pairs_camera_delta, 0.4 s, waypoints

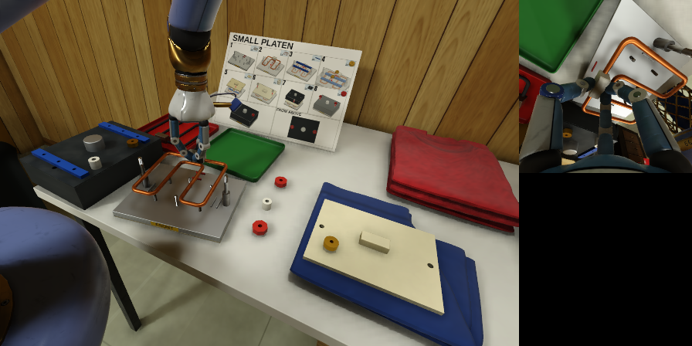R -147 -42 591, -10 84 53, -24 50 -83, 9, tips 0 -25 145, 5 3 146, -5 3 146. Camera 416, 7 -80 -60

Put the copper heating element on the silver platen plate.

position x=-3 y=+27 z=+20 rotation rx=-1.4 ry=-0.5 rz=-0.5 grip=+11 thumb thumb_x=+0 thumb_y=+18 thumb_z=-8 index index_x=-25 index_y=-14 index_z=-20 middle middle_x=+24 middle_y=-15 middle_z=-20
